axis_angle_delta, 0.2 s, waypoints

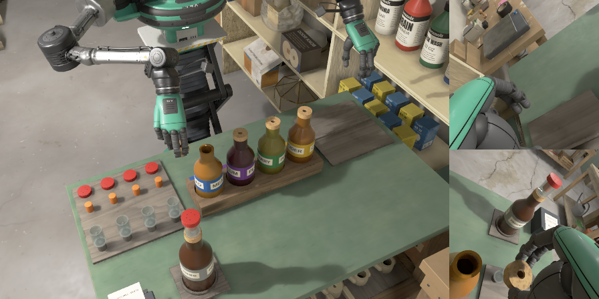R 577 -227 242, -1 -1 -100, 96 -30 -1, 32, tips 15 23 124, 24 71 125, 7 70 125, -10 43 56, -22 42 51. L 521 341 257, 0 -1 -100, -100 -7 0, 53, tips 15 -13 124, 24 -80 126, 7 -81 125, -10 -40 66, -22 -40 59. Base. Camera 1367 -437 1043, -65 27 -71, 41 91 -3

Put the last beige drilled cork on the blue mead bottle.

right position: 1.0 5.1 1.6; rotation: 0.03 0.02 1.00 8.7; gripper: 1.8; thumb: 0.1 1.2 -0.2; index: -0.1 -0.6 -0.1; middle: -0.1 -0.4 -0.1; ring: 0.0 0.0 0.0; little: 0.1 -0.1 0.1
left position: -0.1 0.0 0.1; rotation: -0.33 0.26 -0.91 0.2; gripper: 5.3; thumb: 0.0 0.0 0.0; index: 0.0 0.0 0.0; middle: 0.0 0.0 0.0; ring: 0.0 -0.1 -0.1; little: 0.0 0.0 0.0
base: 0.0 -0.1 0.0
